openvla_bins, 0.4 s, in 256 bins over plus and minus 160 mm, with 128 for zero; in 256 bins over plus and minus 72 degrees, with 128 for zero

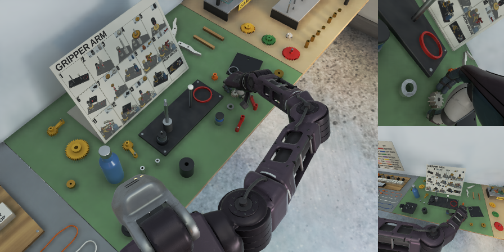R 161 -116 1259, 17 35 92, -77 -54 34, 38, tips 13 14 104, 20 64 105, 5 65 105, -8 34 56, -18 33 51. Base. Camera 1022, 0 -53 -85

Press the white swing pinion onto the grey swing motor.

128 129 128 128 128 128 91 128 132 128 128 125 128 129 125 128 128 128 128 128 128 128 128 128 128
